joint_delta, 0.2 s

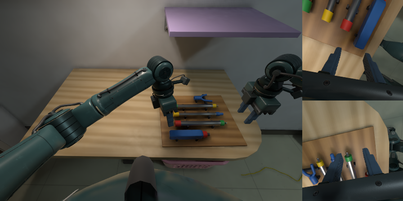R joints 78 74 -86 107 -96 84 -55, 416 -374 114, 1 0 -100, -100 3 -1, 42. L joints 59 0 -61 81 63 -102 -10, 425 -85 104, -12 -18 -98, -97 -17 15, 47. Torso joints 418. Base. Head -3 46. Camera 110 -4 527, 70 -4 -72, -5 -100 0

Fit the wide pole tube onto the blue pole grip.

R500500500500500499501500 L555394386429489513496500 T501 B500500500
